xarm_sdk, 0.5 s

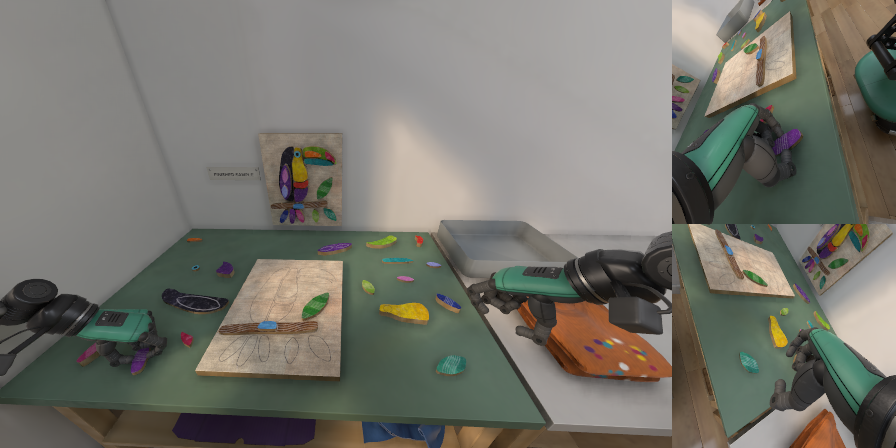R 434 -269 948, 0 0 -100, 77 64 0, 25, tips 16 20 106, 17 75 108, 6 43 74, -10 40 66, -21 39 60. L 435 433 801, -1 0 -100, -36 93 1, 10, tips 17 -29 106, 18 -64 108, 6 -43 67, -10 -40 60, -21 -39 54. Base. Camera 167 4 1288, 88 4 -48, 4 -100 -1
right.set_servo_cartesian([434.1, -268.8, 948.0, -179.9, -0.3, 130.0])
right.set_gripper_position(217)
right.move_thumb(16.1, 19.5, 106.4)
right.move_index(16.6, 74.7, 107.9)
right.move_middle(6.2, 43.4, 74.0)
right.move_ring(-9.8, 40.1, 66.4)
right.move_little(-21.2, 38.9, 59.6)
left.set_servo_cartesian([435.2, 433.3, 800.7, 179.5, -0.6, -158.8])
left.set_gripper_position(90)
left.move_thumb(17.3, -28.5, 106.4)
left.move_index(17.6, -64.1, 107.9)
left.move_middle(6.4, -43.3, 67.2)
left.move_ring(-9.5, -39.9, 59.6)
left.move_little(-21.1, -39.2, 54.1)
base.move(0.0, 0.0, 0.0)

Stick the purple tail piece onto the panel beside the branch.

right.set_servo_cartesian([434.2, -269.0, 948.0, -179.9, -0.3, 130.0])
right.set_gripper_position(219)
right.move_thumb(16.2, 20.3, 106.6)
right.move_index(16.5, 75.0, 107.7)
right.move_middle(5.7, 44.1, 74.6)
right.move_ring(-9.9, 40.2, 65.9)
right.move_little(-20.7, 38.8, 59.2)
left.set_servo_cartesian([489.7, 362.3, 831.9, 179.2, 0.0, -139.6])
left.set_gripper_position(0)
left.move_thumb(17.1, -30.8, 105.2)
left.move_index(17.9, -59.6, 106.1)
left.move_middle(6.3, -43.7, 65.1)
left.move_ring(-10.0, -41.3, 57.9)
left.move_little(-21.0, -40.1, 53.2)
base.move(0.1, 0.1, 0.0)
